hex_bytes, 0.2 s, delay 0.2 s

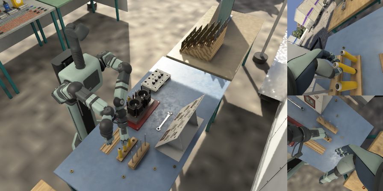R -230 1087 706, -50 60 63, 42 80 -44, 81, tips 13 -11 103, 17 89 104, 3 89 105, -10 90 102. L -148 1286 773, 0 100 0, -21 0 98, 16, tips 13 -27 104, 20 -54 105, 5 -56 105, -8 -35 48. Base. Camera 1428, -1 74 68, 100 1 0

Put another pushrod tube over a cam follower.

8008008008008008000008008008008008008008008008008008008007FA801800800800800FDA800800800800800800800800800800800800800800800
